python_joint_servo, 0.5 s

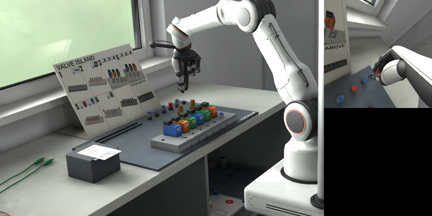R joints 17 31 76 -48 56 45, 742 -291 86, 2 -1 -100, 50 -87 2, 4, tips 22 53 176, 33 76 177, 9 80 179, -14 59 81, -31 59 73. Torso joints 403. Base. Camera -564 1422 656, 61 -74 -29, -78 -62 -8
arm.servo_j([0.302, 0.536, 1.329, -0.843, 0.980, 0.786])
arm.gripper.move(0.004)
arm.move_thumb(0.022, 0.053, 0.176)
arm.move_index(0.033, 0.076, 0.177)
arm.move_middle(0.009, 0.080, 0.179)
arm.move_ring(-0.014, 0.059, 0.081)
arm.move_little(-0.031, 0.059, 0.073)
torso.move(0.403)
base.move(0.000, 0.000, 0.000)

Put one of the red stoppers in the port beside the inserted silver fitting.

arm.servo_j([0.184, 0.244, 1.632, -1.006, 1.208, 1.033])
arm.gripper.move(0.000)
arm.move_thumb(0.022, 0.066, 0.173)
arm.move_index(0.032, 0.071, 0.175)
arm.move_middle(0.009, 0.071, 0.175)
arm.move_ring(-0.014, 0.061, 0.080)
arm.move_little(-0.030, 0.059, 0.073)
